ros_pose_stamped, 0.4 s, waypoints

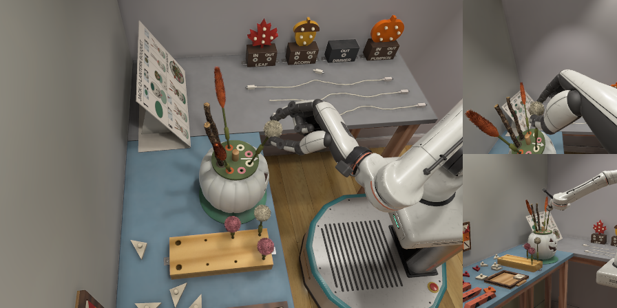R 584 -2 395, 74 -40 -54, -18 -89 42, 18, tips 22 38 177, 22 91 178, 9 64 90, -14 60 80, -31 59 72. Base. Camera 763 539 1057, -8 -58 -81, -100 9 3
pose: {position: {x: 0.5840, y: -0.0022, z: 0.3949}, orientation: {x: 0.879, y: 0.010, z: 0.417, w: 0.232}}
gripper: {position: 0.0179}
thumb: {thumb_x: 0.0216, thumb_y: 0.0380, thumb_z: 0.1767}
index: {index_x: 0.0220, index_y: 0.0906, index_z: 0.1784}
middle: {middle_x: 0.0089, middle_y: 0.0637, middle_z: 0.0896}
ring: {ring_x: -0.0140, ring_y: 0.0600, ring_z: 0.0798}
little: {little_x: -0.0308, little_y: 0.0591, little_z: 0.0725}
base: {forward: 0.0000, left: 0.0000, turn_left: 0.000}

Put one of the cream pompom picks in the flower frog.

pose: {position: {x: 0.5845, y: -0.0082, z: 0.3782}, orientation: {x: 0.877, y: 0.008, z: 0.420, w: 0.231}}
gripper: {position: 0.0026}
thumb: {thumb_x: 0.0225, thumb_y: 0.0516, thumb_z: 0.1738}
index: {index_x: 0.0237, index_y: 0.0777, index_z: 0.1750}
middle: {middle_x: 0.0089, middle_y: 0.0632, middle_z: 0.0899}
ring: {ring_x: -0.0142, ring_y: 0.0604, ring_z: 0.0794}
little: {little_x: -0.0302, little_y: 0.0589, little_z: 0.0729}
